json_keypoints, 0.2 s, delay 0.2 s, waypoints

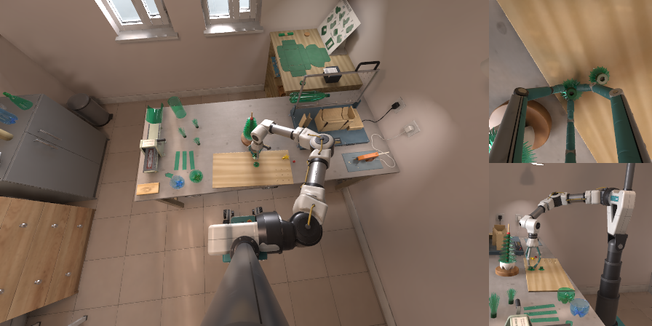R 552 -127 31, 0 0 -100, -53 85 0, 30, tips 0 -21 199, 19 11 199, -19 11 199. Base. Camera 44 -11 1155, 37 -2 -93, -7 -100 0
{"arm": {"points": [552.3, -127.0, 151.2, 565.3, -148.6, 31.2, 538.7, -105.9, 31.2], "thumb": [0.0, -21.3, 199.0], "index": [18.7, 10.6, 199.3], "middle": [-18.8, 11.2, 199.1]}, "base": [0.0, 0.0, 0.000]}

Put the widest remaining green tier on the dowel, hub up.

{"arm": {"points": [550.8, -125.9, 150.8, 562.7, -144.2, 30.9, 540.0, -107.7, 30.7], "thumb": [0.0, -17.3, 199.0], "index": [14.7, 8.6, 199.3], "middle": [-15.8, 9.2, 199.1]}, "base": [0.0, 0.1, 0.000]}
